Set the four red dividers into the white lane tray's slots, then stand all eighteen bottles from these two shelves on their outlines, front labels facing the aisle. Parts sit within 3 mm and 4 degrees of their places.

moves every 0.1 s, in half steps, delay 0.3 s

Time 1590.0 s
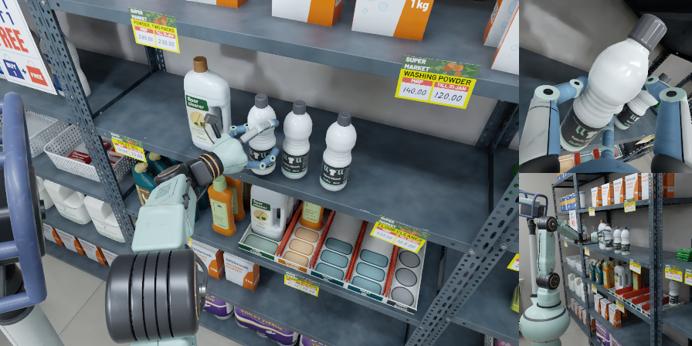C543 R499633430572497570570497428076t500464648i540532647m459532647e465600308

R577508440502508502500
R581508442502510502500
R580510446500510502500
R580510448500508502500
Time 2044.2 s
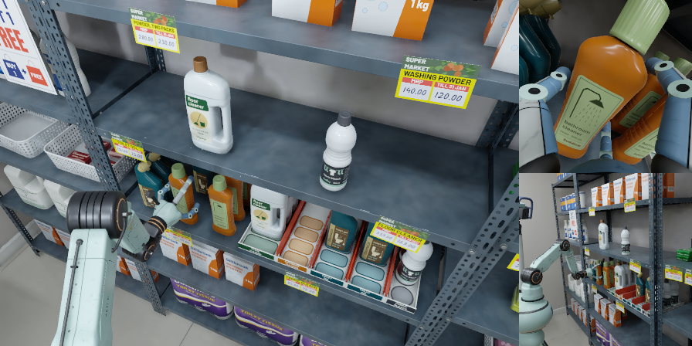C543 R433726474541499591591503459124t500435649i568528645m439537645e411648381

Rt500499499i498503500
Ri499502500
hold
hold
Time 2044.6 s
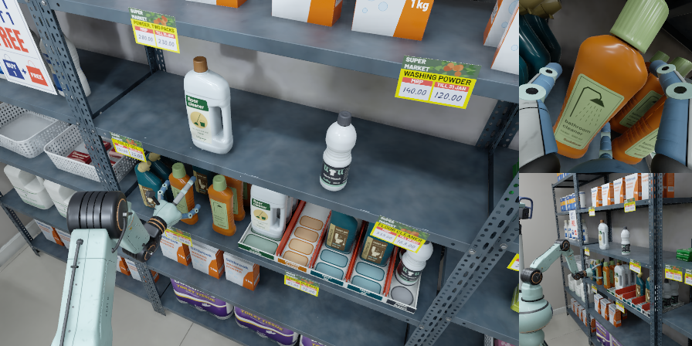C543 R433726474541499591591503459137t500424647i568536646m434539646e411649381

hold
hold
hold
hold
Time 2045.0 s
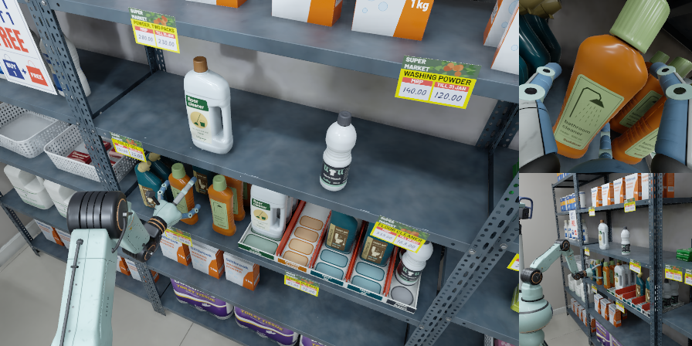C543 R433726474541499591591503459137t500424647i566538646m433538646e411649381

hold
hold
R500504498500506500500
R498510496500510500500
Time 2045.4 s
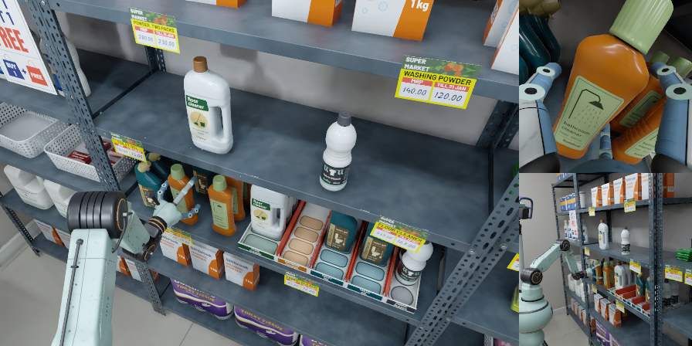C543 R433726474541499591591503459137t500424647i566538646m433538646e411649381

R498514496500514500500
R501514494500516502500
R498510496498514502500
R500508496498510500500
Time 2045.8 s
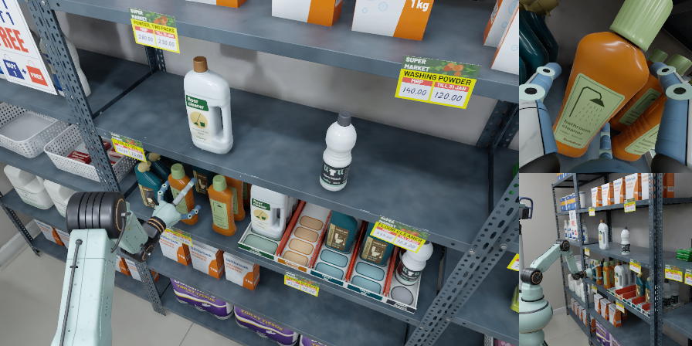C543 R433727474545499589589503455137t500424647i566538646m433538646e410650382

R500506498500506500500
hold
hold
R500498500
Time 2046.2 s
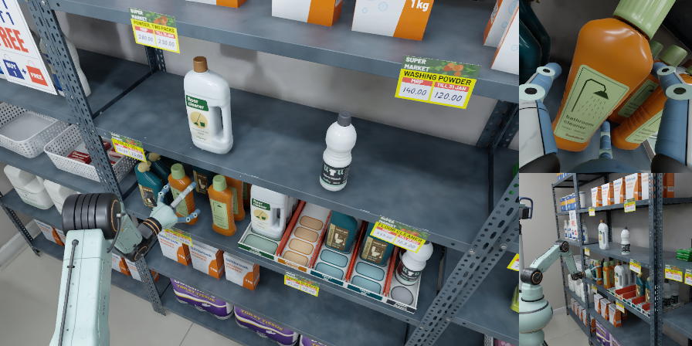C543 R433730473553500585585503447137t500424647i566538646m433538646e407652383

hold
hold
Rt500511502i488494502m511494502
Rt500515503i485492503m515492503
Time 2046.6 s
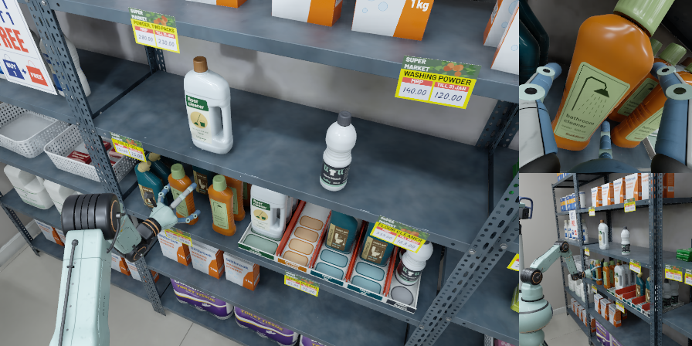C543 R433730473554500584584503446137t500424647i566538646m433538646e406652383

Rt500514502i486492502m514492502
Rt500510500i489493500m511494500
Rt500508499i492495499m509495499
Rt500509499i492495498m508495498
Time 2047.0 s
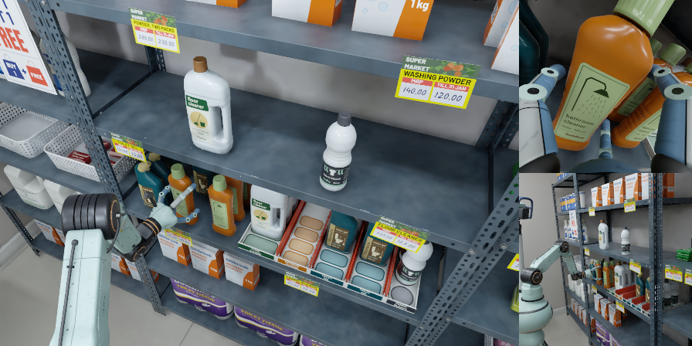C543 R433730473554500584584503446119t500432648i558534648m441534648e406652383

Rt500512499i491494498m509494498
Rt500519499i489492498m510491498
Rt500524498i488489498m512489498
Rt500528498i487486498m514485498
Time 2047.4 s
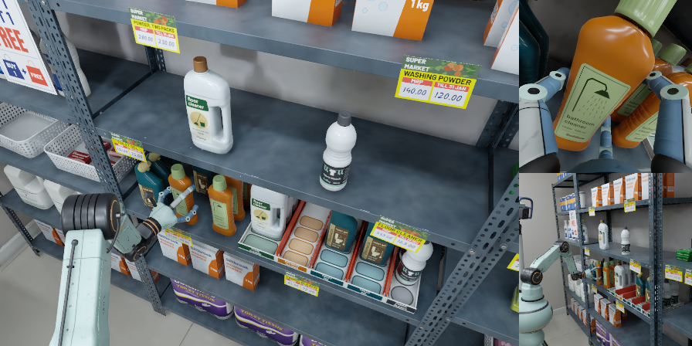C543 R433730473554500584584503446100t500438648i548529648m452529648e406652383

Rt500533496i486483497m515482497
hold
hold
R500498500t500511498i498495500m503494500
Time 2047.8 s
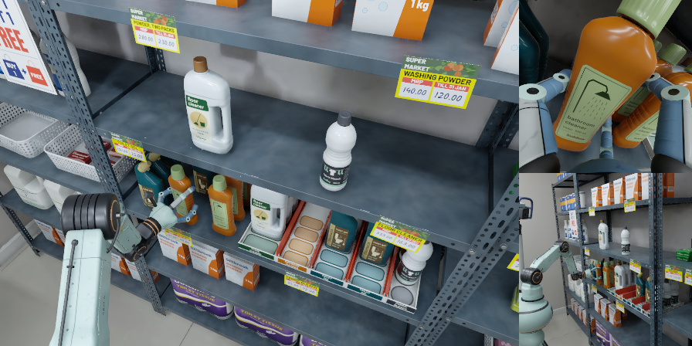C543 R433730473554500584584503446093t500442647i544528646m455529647e406652383

R500496500t500518497i497491501m505490500
R500492500t500523496i496487501m508486500
R498488500500500498500t500530495i494482499m511481498
R498482500t500534494i493477498m513477497
